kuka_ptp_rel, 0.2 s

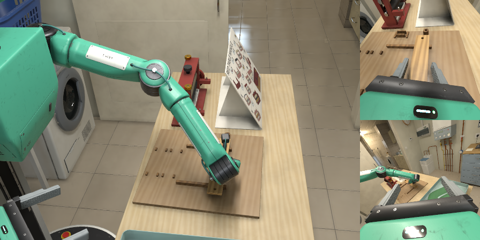R joints -6 46 51 126 -68 74 -21, 430 -428 445, 69 71 -16, 70 -70 -11, 110. L joints 77 -4 -123 43 -107 106 130, 676 164 52, -9 83 -55, 97 -5 -24, 60. Torso joints 718. Base. Camera 737 -846 984, -15 79 -60, 99 14 -7

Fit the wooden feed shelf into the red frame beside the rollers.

L: PTP_REL {A1 -1.02, A2 -0.37, A3 -0.23, A4 -0.85, A5 -0.26, A6 -0.56, A7 0.19}
